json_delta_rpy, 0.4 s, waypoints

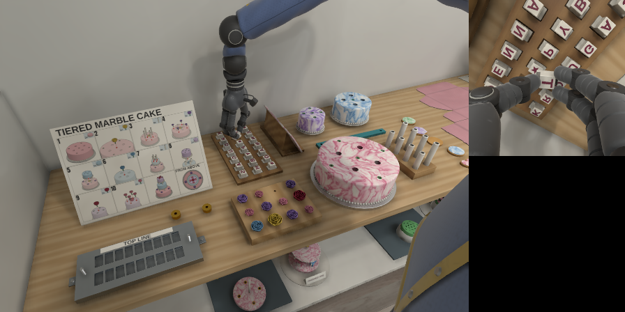R 766 -463 946, 1 0 -100, 6 100 0, 16, tips 0 -20 176, 15 19 178, -15 19 178. Camera 244 271 1563, 46 -62 -64, -82 -57 -3

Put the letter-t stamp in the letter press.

{"arm": {"position": {"x": -52.5, "y": 69.0, "z": 0.8}, "rotation": {"roll": 0.3, "pitch": 0.3, "yaw": 47.1}, "grip": 0.01, "thumb": {"thumb_x": 0.0, "thumb_y": 6.0, "thumb_z": -2.1}, "index": {"index_x": 0.0, "index_y": -4.5, "index_z": -1.6}, "middle": {"middle_x": 0.0, "middle_y": -3.6, "middle_z": -1.2}}}
